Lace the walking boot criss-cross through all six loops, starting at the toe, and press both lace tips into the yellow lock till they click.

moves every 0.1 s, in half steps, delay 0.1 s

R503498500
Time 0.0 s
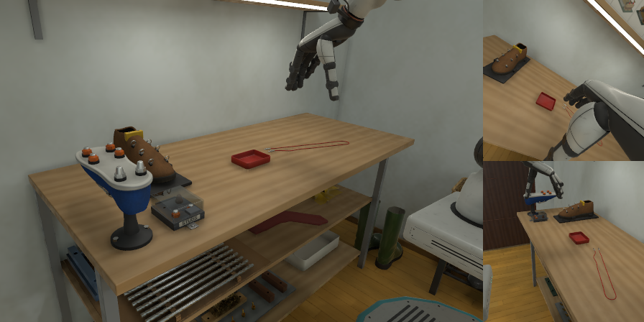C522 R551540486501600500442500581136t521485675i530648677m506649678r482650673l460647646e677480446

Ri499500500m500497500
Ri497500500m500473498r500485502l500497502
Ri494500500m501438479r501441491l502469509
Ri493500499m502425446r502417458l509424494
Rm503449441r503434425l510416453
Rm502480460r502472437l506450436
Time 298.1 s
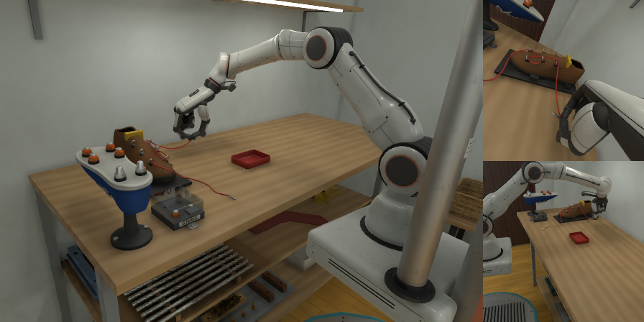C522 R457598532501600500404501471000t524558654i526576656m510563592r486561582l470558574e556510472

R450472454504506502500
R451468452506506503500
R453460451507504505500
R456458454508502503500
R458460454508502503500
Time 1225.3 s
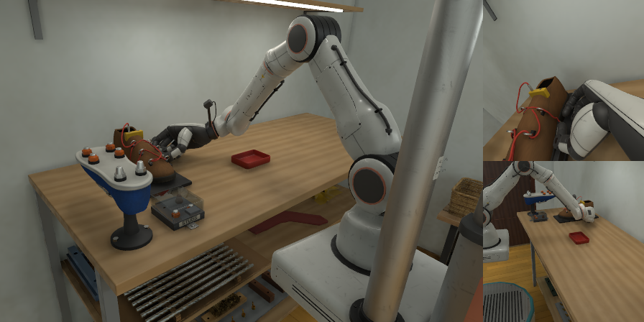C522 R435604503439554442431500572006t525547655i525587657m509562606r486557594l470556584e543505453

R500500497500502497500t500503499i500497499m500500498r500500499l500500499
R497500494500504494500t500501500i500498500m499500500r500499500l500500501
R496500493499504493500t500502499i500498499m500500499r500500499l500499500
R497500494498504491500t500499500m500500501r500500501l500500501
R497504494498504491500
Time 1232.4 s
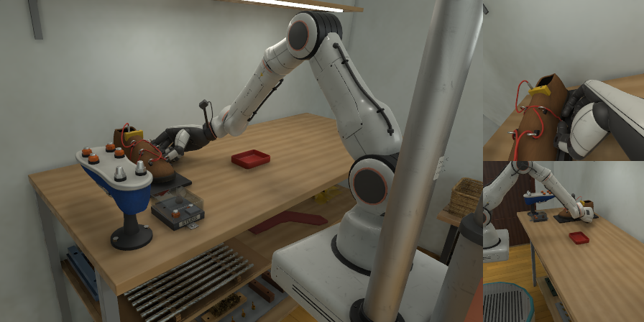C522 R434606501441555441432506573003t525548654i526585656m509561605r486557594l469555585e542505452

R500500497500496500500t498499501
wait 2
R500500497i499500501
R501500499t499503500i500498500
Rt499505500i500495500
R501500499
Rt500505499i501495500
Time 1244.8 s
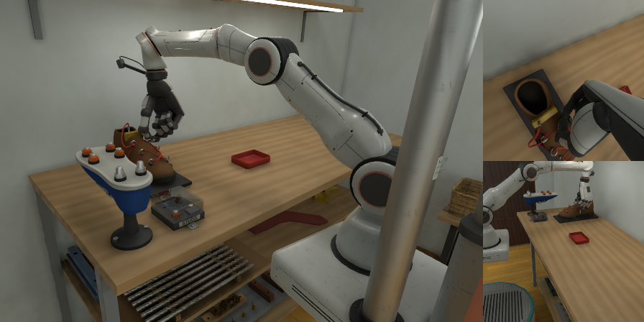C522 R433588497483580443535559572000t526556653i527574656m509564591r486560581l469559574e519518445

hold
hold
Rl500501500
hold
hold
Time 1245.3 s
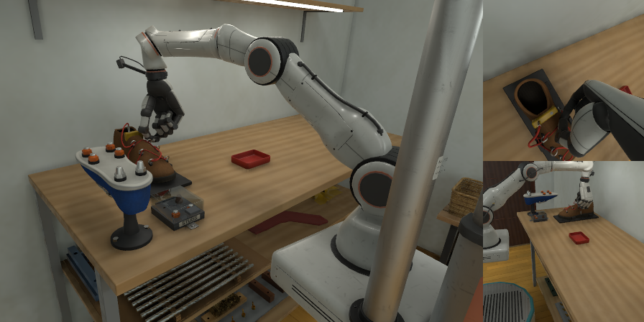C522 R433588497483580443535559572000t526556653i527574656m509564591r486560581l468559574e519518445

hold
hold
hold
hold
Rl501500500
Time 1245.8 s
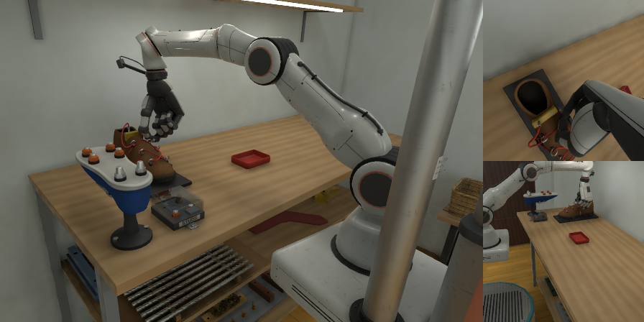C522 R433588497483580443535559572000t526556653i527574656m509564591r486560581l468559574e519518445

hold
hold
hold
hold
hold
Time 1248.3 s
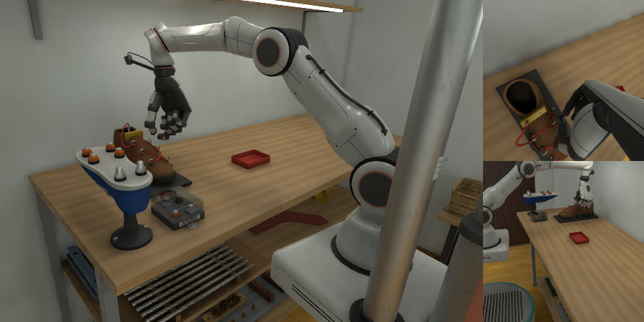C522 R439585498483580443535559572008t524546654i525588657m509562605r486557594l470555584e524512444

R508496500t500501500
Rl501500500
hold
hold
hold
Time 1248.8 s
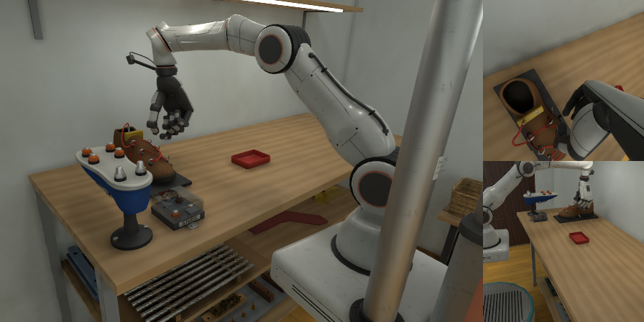C522 R440585498483580443536559572007t524547654i525588657m509562606r486557594l470555585e525511444

hold
hold
hold
hold
hold
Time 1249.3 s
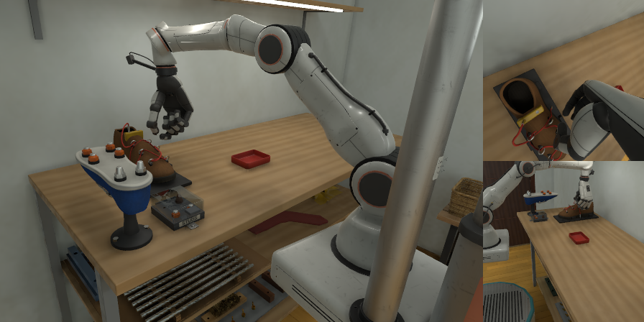C522 R440585498483580443536559572007t524547654i525588657m509562606r486557594l470555585e525511444

hold
hold
hold
hold
R504498502498496504500
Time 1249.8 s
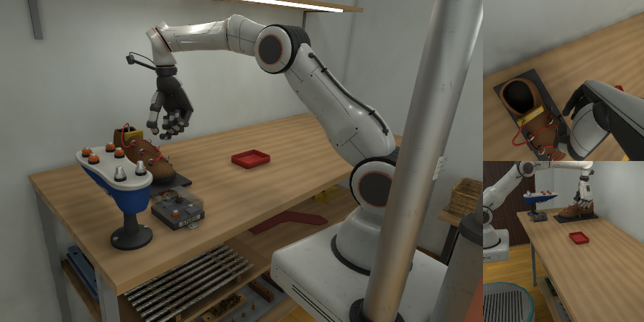C522 R440585498483580443536559572007t524547654i525588657m509562606r486557594l470555585e525511444

R506500503494492508500
R510502508488486514500
R511504512485482519500
R512504513485480525500
R514504512485480528500
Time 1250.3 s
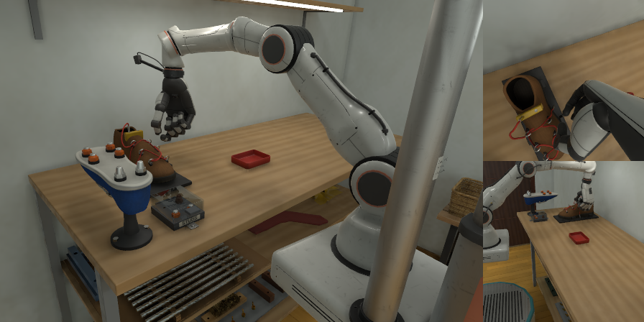C522 R441586500482571432516571569007t524547654i525588657m509562606r486557594l470555585e528511448

R511504512485480528500
R509506513486480529500
R507510510490482531500
R502510509491482532500
R498510507493482534500
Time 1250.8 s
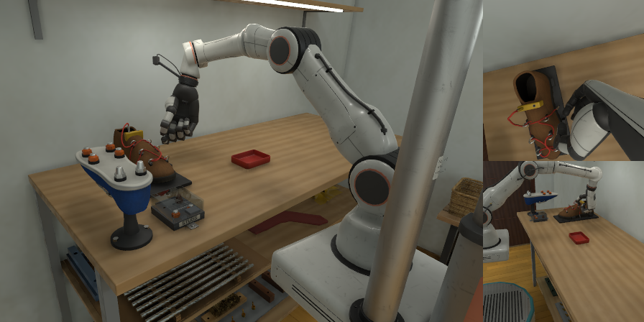C522 R442588502479557420483578560007t524547654i525588657m509562606r486557594l470555585e533513454

R498514507496484534500
R500512506496486534500
R498510504497488535500
R498512507500490535500
R497512506501492537500
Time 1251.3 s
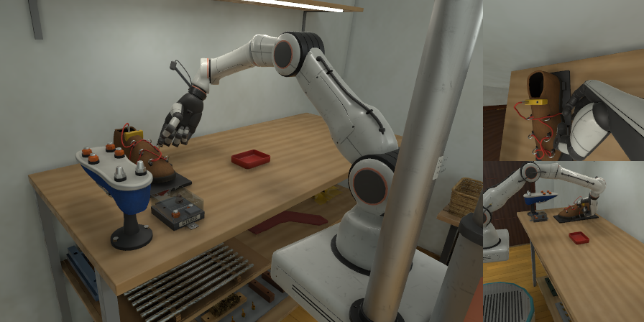C522 R441591503476547415450569552007t524547654i525588657m509562606r486557594l470555585e536515459

R497514506504494537500
R498514504505496536500
R498512504507498537500
R500514506510500537500
R498514504512504535500
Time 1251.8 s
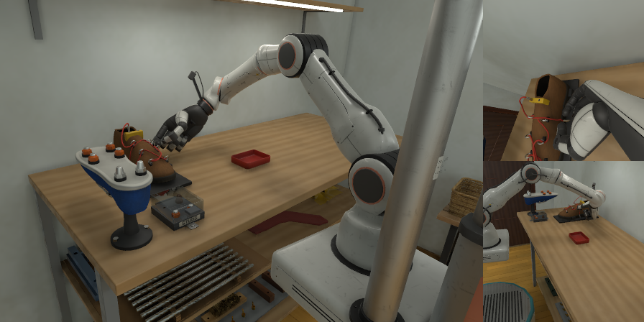C522 R439595505465542416427545552007t524547654i525588657m509562606r486557594l470555585e540515461

R500514503515508535500
R499514499517510533500
R499516496520512531500
R499514490520512525500
R501512489520512522500
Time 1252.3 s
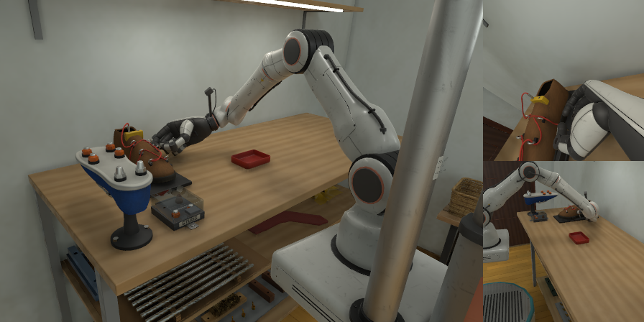C522 R437600505446543428423510564007t524547654i525588657m509562606r486557594l470555585e542512460

R499510490515512516500
R499506493511508509500
R502502496
hold
hold
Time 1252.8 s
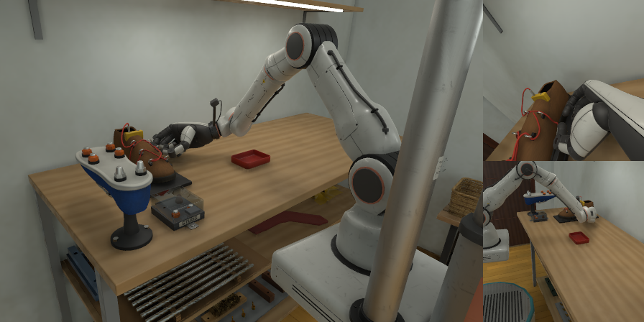C522 R437601504440544434426501567007t524547654i525588657m509562606r486557594l470555585e543510458

hold
R500500497
R499504496503500500500
R497506494504498499500
R498508491506496497500
R498510491506494497500
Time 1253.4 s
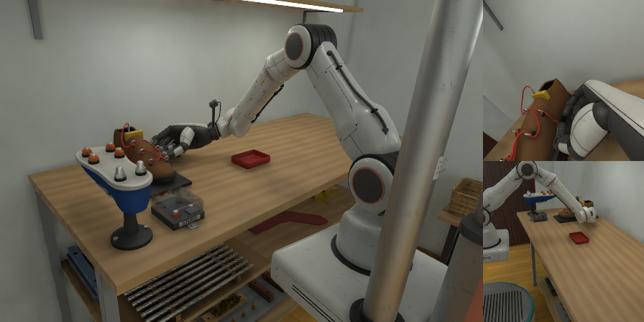C522 R436603503441547434425500566007t524547654i525588657m509562606r486557594l470555585e542510458

R496510493506494497500
R496506496
R499502496503498497500
hold
hold
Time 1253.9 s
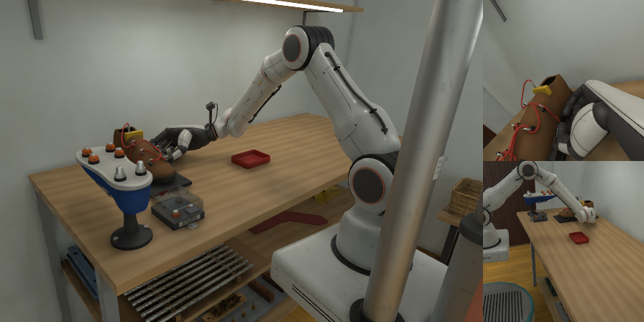C522 R435605502445550434423499564007t524547654i525588657m509562606r486557594l470555585e541511458

hold
R502500496497506497500
R499502493495512494500t500502499i500498498m500500497r500500498l500501498
R499502490493514493500t500499500i500500499m500500499r500499500l500501500
R499504490493514490500t500502499i500499499m500500499r500500499l500500499
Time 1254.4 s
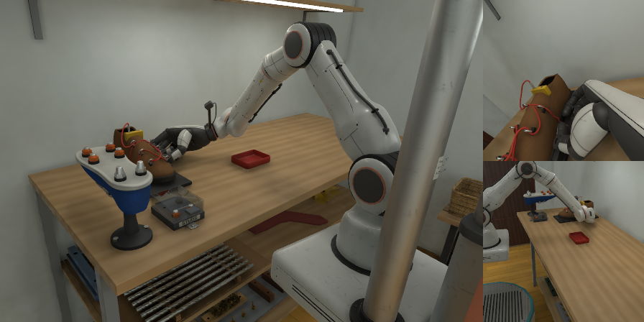C522 R435605501442550436427504569006t524547654i525587656m509562604r486557593l470556583e542508455

Ri500498500m500500495r500500496l500500496
R500504494t500503499m500500495l501500496
Rm500500495r500500496l501501496
Rt500502500m500500496r500500496l500501497
Ri500499500m500500496r499501496l500501497
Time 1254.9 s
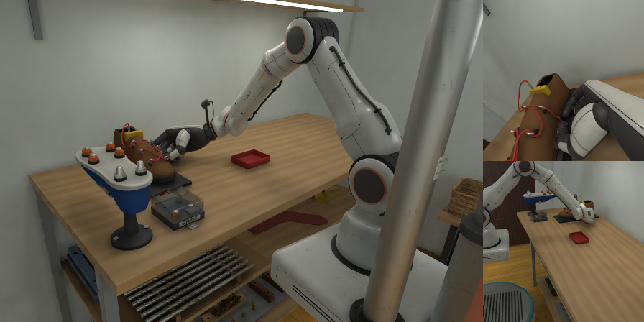C522 R435606501442552437430507571003t525549653i525585656m509562597r486557587l470557578e542506454

R499504501494502500500t500502500m500500496r499501496l500501497
R496504504m500501496r500501497l500501497
R497504503494502500500t500498501i500502501m500500510r500500508l500498509
Rt499498501m500498511l500498511
Ri500501501m500497506l499499511
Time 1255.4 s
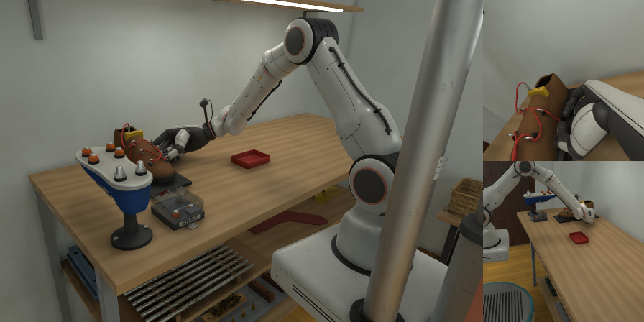C522 R434606501441551437431510572003t525549654i525586656m509561602r486557591l471555582e542507454

Rm500501503r500500503l499500507
Rm500501502
R501502499l499501503
R503500500m500501501l499501503
R504502499l499501502
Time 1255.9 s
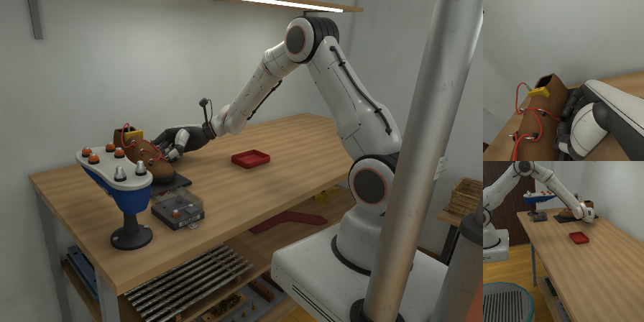C522 R434605501441551438432510572004t524548655i525586657m509561605r486557594l470555588e542506453

R506504497l499500501
hold
Rl499500500
Rl499500499
hold
R501504499499500501500l500501498
R502502496506496500500l500501497
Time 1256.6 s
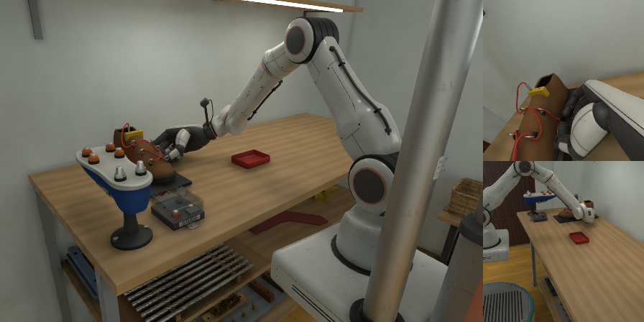C522 R434605501441551437431509572005t524548655i525586657m509562605r486557594l469555587e542506454

R502502496514494498500
R500500497510496499500l500500498
hold
Rl501499500
hold
Rt499502500i500497500
Rt499504500i500495500
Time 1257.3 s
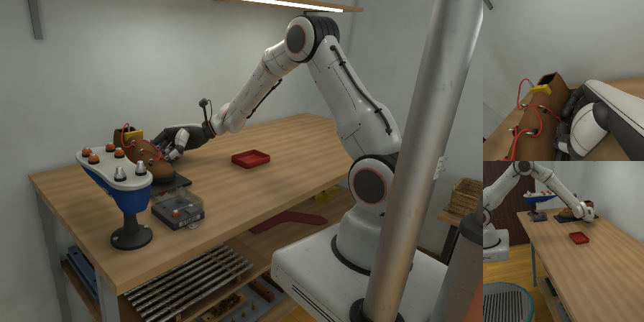C522 R434606501444556439429505570004t525548655i525586657m509562605r486557594l470555585e542506453

Rt499504500
Rt499504500i501495500
Rt499504500i501495500
Rt499504499i501495500
Rt499505499i500495500
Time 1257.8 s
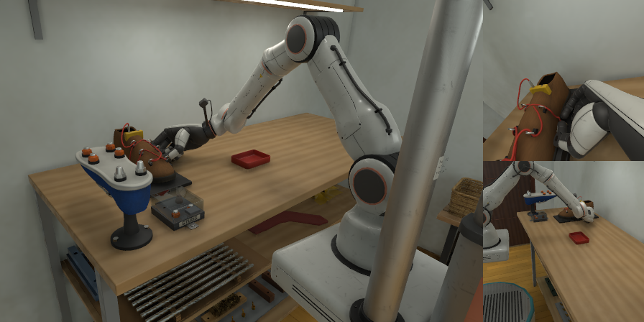C522 R435606501444556439429506570000t526551656i526578657m509562605r486557594l470555585e542506453

Rt499505499i500496500
Rt498505500
Rt498501499i500499499
R500502497t499503498i501496498m500500497r500500497l500501497
Rt499503497m500499495r500500496l501500496
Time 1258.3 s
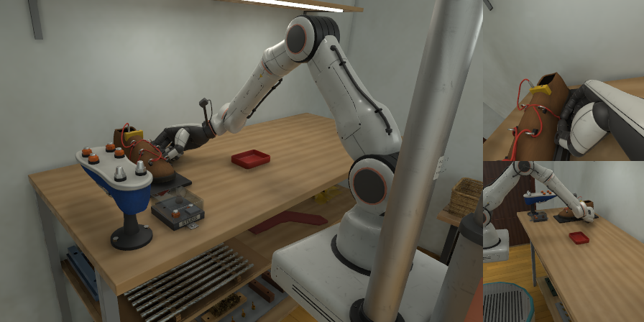C522 R434606501444556439429505570000t526554655i526576657m509562605r486557594l470555585e542506453

Rt499504498i501495498r500500496l501501496
R503500497m500500495r500500496l501501496
R503498497m500500495r500500496
R503496500m500500496r499500496l500501497
R504492502m500500496r499501496l500501497
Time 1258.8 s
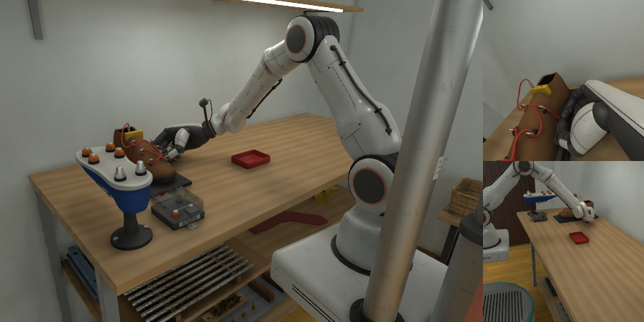C522 R435606501444556439429506570000t526554655i527575657m509561597r486557587l470557578e542506453

R507486505
R507482505t500503498i500497498m500501497r500502498l500501498
R507482505m500501500l501500500
R507484505m500501502r500501501l501499501
R506486503l500499502
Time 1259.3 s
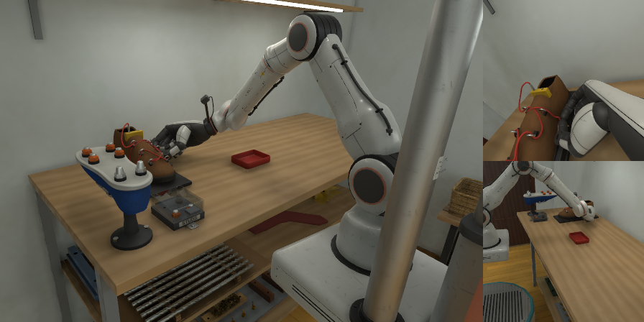C522 R436602502444556439429505570000t525554655i526575657m510562593r486559583l470558575e543504452

R504490502m499500502r500500502
hold
R501498499
hold
hold
R501492499502500496500
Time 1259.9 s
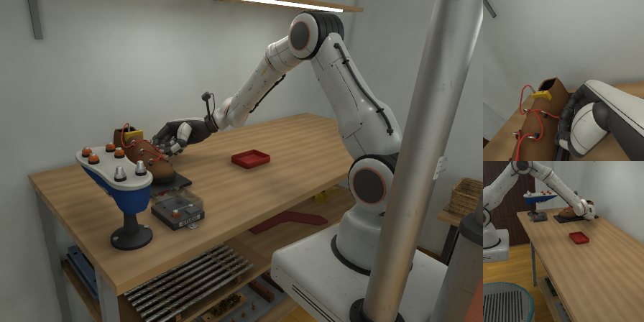C522 R436601503444556439429505570000t525554655i526575657m509562595r486559586l469557577e544504452

R501482501502500490500
R501468501502498485500
R501460501502500479500
R500456503503504476500t501503499m500500501
R499460499503510476500i501496498m501500500r500500499l501500500
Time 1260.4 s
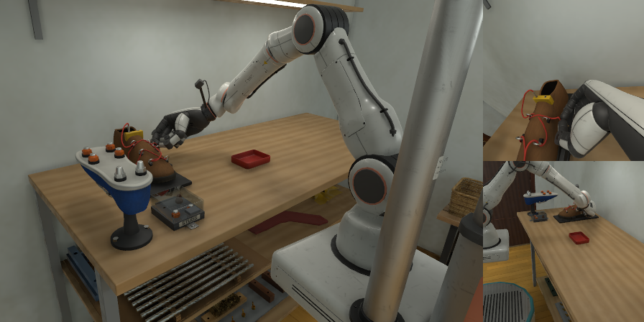C522 R437594504453565440431515571000t525554655i526576657m509562596r486559586l469557577e545499446

R496466496503518476500t501504499m500500499r500501498l501500499
R496470493503524476500t501504498i501495498m500501498l501501498
R495476491502528479500m500501497r499501497l500501498
R495478491502530479500
R493478490502530479500m500500498
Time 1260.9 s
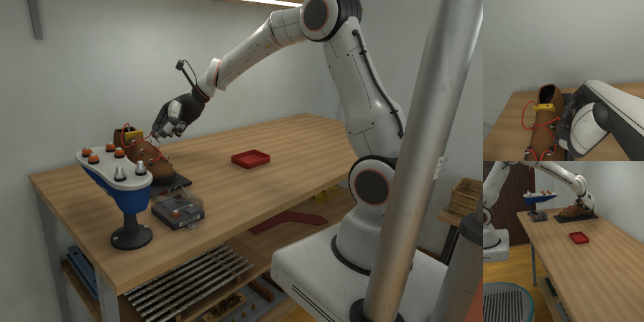C522 R435587503454575452454527585000t526553655i527575657m509563593r486560582l469558575e547492435

R495480488502532479500
R494482487504534480500
R492486488504532483500
R492492488502534485500
R492496488502534487500
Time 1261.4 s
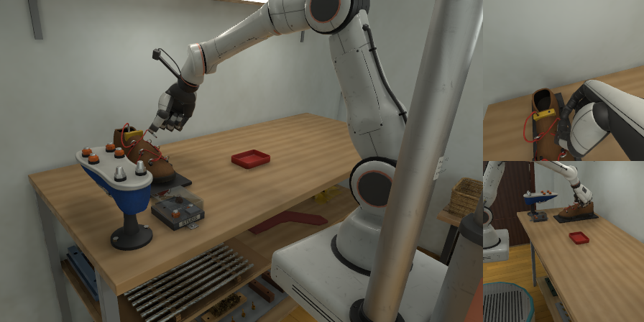C522 R433583501454583468488530595000t526553655i527575657m509563592r485560582l469558575e547489427

R492494485502534487500
R492494485502536487500
R492498488502536487500
R491500490503536489500
R492500491506534489500
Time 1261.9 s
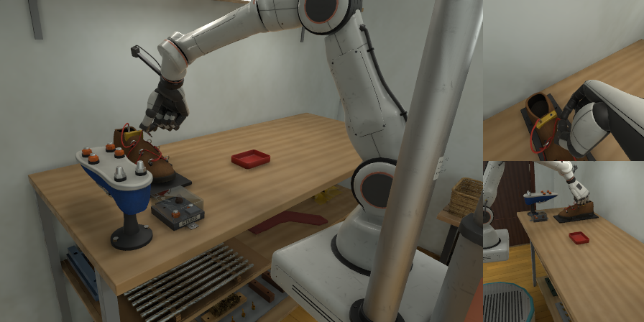C522 R430582500454588486523527593000t526553655i527575657m509563592r485560582l469558575e542491423

R492500491506534489500
R493504493505534490500
R495504494506532492500
R495502494506524495500
R496502496504516496500
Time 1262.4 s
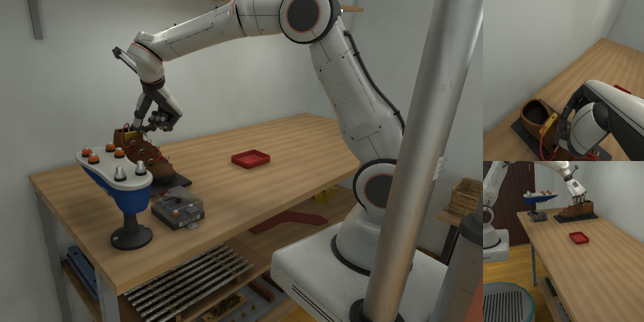C522 R428582499459591504551519584000t526553655i527575657m509563592r485560582l469558575e533495422

R501502499500508497500
hold
Rt500504498i500497498m500500501
Rt500503498m500500502r500500501l501500501
Rm500499503r500500502l501499502
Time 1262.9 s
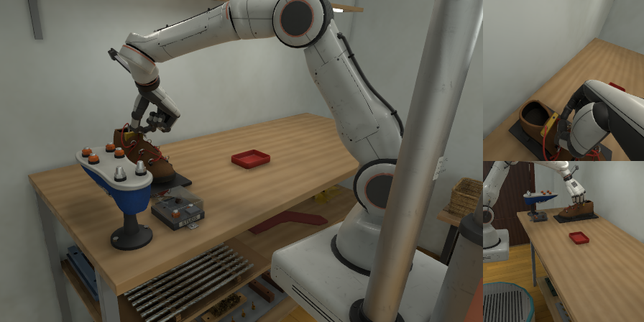C522 R428583499460592506554518582000t526553655i526575657m509563593r485559582l469558575e531496423

R503500500499500499500m500499503r500499503
R501502501496502496500l501499502
R501504504495504494500
R503506506493504493500
R505506506493502495500
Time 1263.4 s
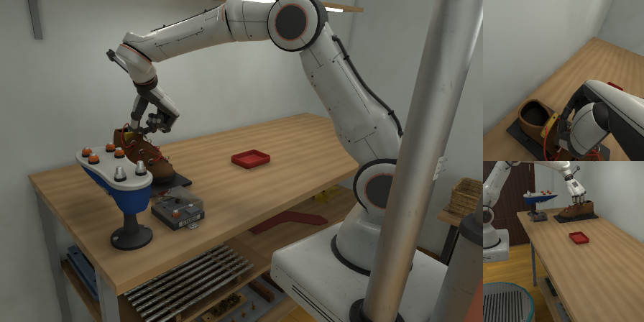C522 R428584500464593503557519580000t525553655i526575657m509562595r486559586l470557578e528499425

R506506503492500497500
R504504502493500498500
R503502500
hold
hold
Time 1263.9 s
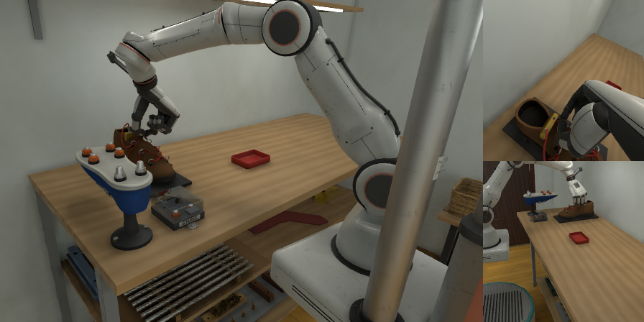C522 R428586500466594499557522579000t525553655i526575657m509562595r486559586l470557578e527500426

hold
R503500500497498500500
R504500499494496500500
R507502499490494501500
R508502500486492502500
R508502500483492502500
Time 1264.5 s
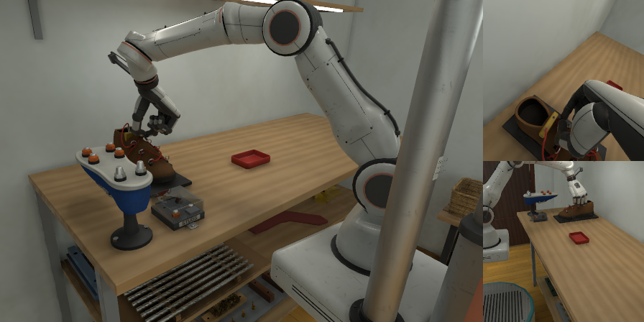C522 R429587500466594493555526580000t525553655i526575657m509562595r486559586l470557578e528500428

R507502499482490501500
R506502500480488499500
R506502500480488499500
R506502500479488500500
R506502500479490500500
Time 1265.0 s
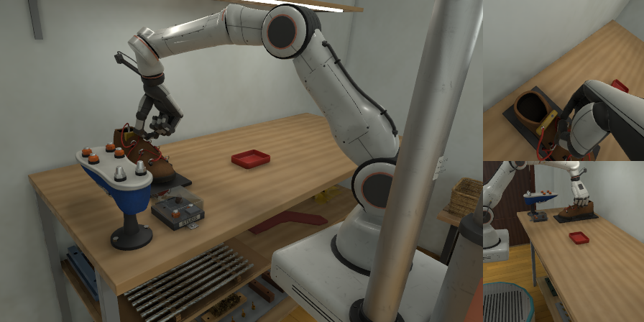C522 R430588499468591473547540579000t525553655i526575657m509562595r486559586l470557578e527503433

R504502502482490501500
R503502500483490499500
R503500500489492499500
R503502500492496500500
hold
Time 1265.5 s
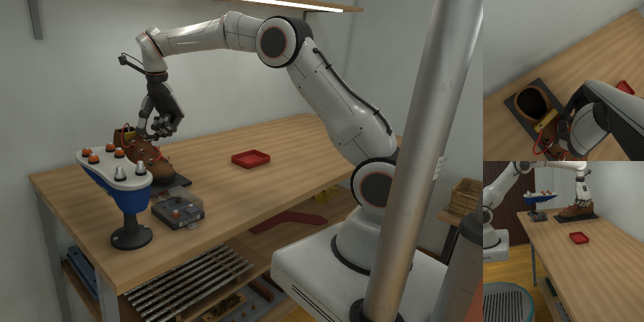C522 R431589498472586457541551575000t525553655i526575657m509562595r486559586l470557578e524508439

hold
hold
R503500497499498501500t500504499
R503500497497498500500t500505498r500501499l500501499
R503500497494496500500i501497498m500501499r500501498l500501498
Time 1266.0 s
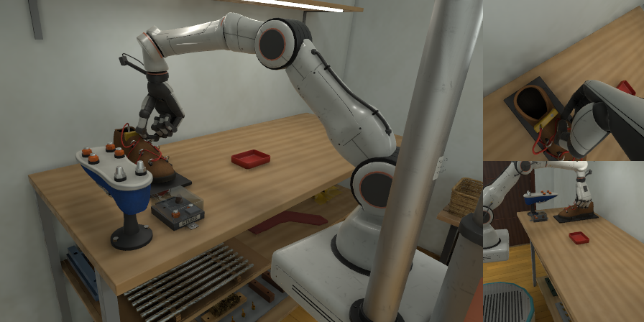C522 R431589498472585455540553575000t525553655i526575657m509562595r486559586l470557578e524509439

R503500497494494500500
R503500497492494500500t501505498m500501498r500500498
R506500497492494500500r500501498l501500499
R506500497492494500500i500497499m500500498
R504500499492494500500i500497500l500501499
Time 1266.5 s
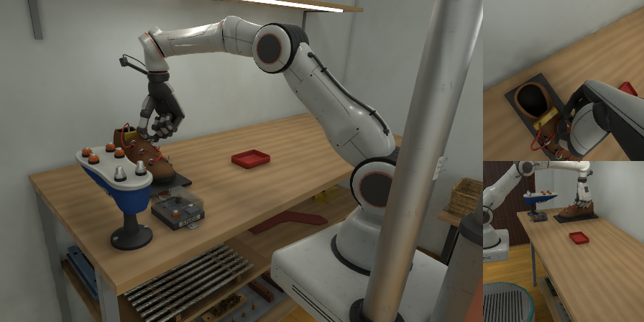C522 R432589497475582448537557573000t526553655i527574655m509563593r486560583l469558575e523511442

R504500499
R504500499497498500500
hold
hold
R507500496506498503500
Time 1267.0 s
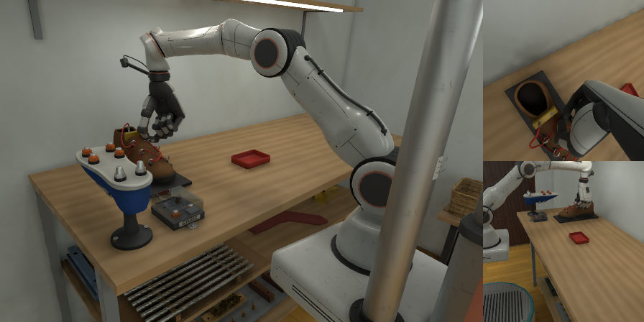C522 R432589497477580445535560572000t526553655i527574656m510563592r486560582l469559574e522513443

R509500495511496509500
R510500493515496511500
R510500493515498511500
R509500495
R507500496504500502500t497504498i500498499r500500499
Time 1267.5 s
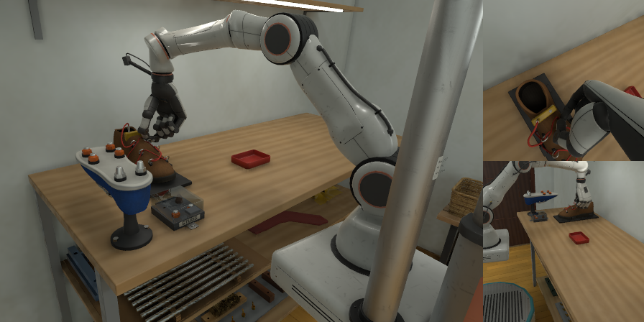C522 R432589497472583452529555579000t529554655i527574657m510563592r486560582l469559574e529504438

Rt499501500i500499500
Rt500499500i500501500r500500501
Rt500498500r500500501
Rt500497500i500503500
Rt499496500i499504500
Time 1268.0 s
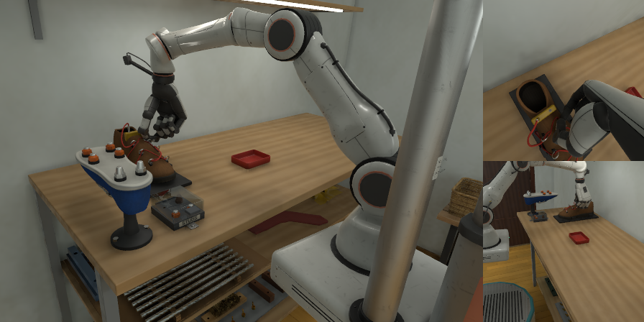C522 R432589497472584453528554579000t530553655i527574656m510563592r486560582l469559574e529504437

Rt498493501i498509501m500500502r500499501l500499502
Rt496492500i498513501m500501505r500498506l501497504
Rt496496500i498514502m499500506r500498507l500499503
Rt497501499i498511502m499501506r500499506l500500502
Rt498503500i499502501m500500503r500499504l501500502
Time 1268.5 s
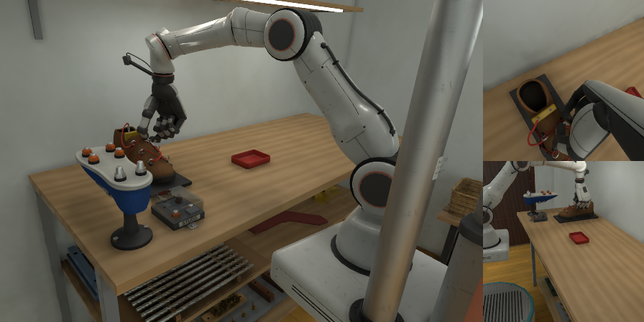C522 R433589496472584453529554579009t525545655i525588656m509563598r486558589l469557578e529503437

Ri500496500m500500503r500500503l501500503
Rm500500503r500500503
Rm500500503l500500502
Rm500500503l500500502
Ri500499500
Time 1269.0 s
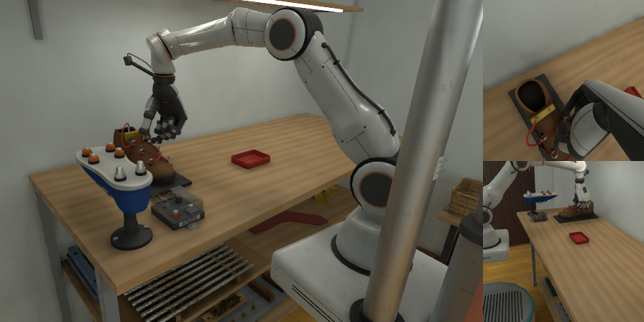C522 R433589496472584453529554579005t524548655i525586657m509563603r486557594l469557582e529503437

Rm500499502l500499502
Rm500499502
Rl501499501
hold
Rl501500501
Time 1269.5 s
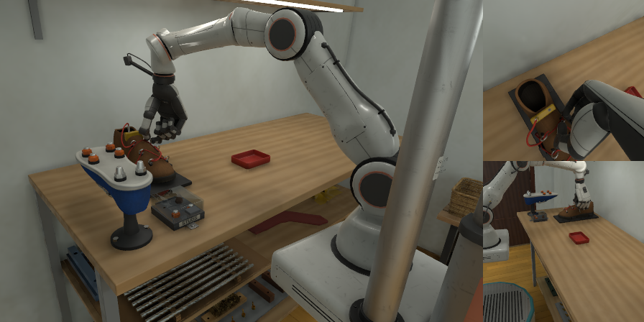C522 R433589496472584453529554579004t524548655i525586657m509562605r486557594l470556584e529503437

hold
hold
hold
hold
hold
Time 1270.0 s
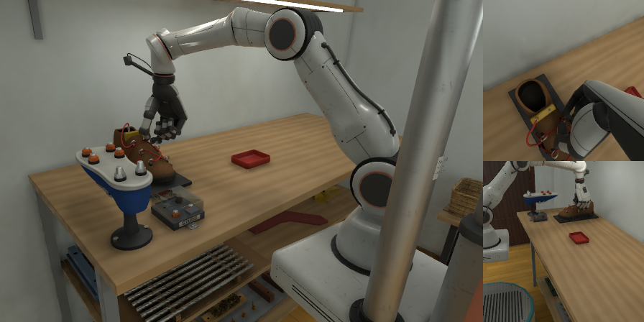C522 R433589496472584453529554579004t524548655i525586657m509562605r486557594l470556585e529503437

hold
hold
hold
hold
hold
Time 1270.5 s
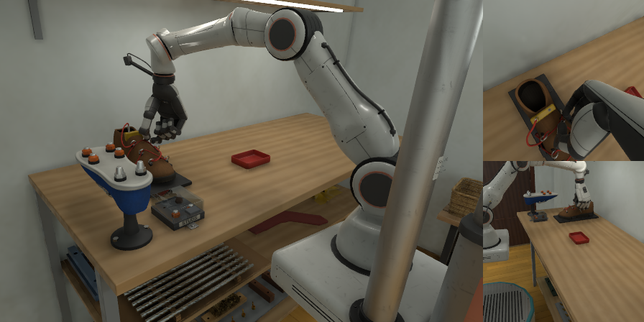C522 R433589496472584453529554579004t524548655i525586657m509562605r486557594l470556585e529503437

hold
hold
hold
hold
hold
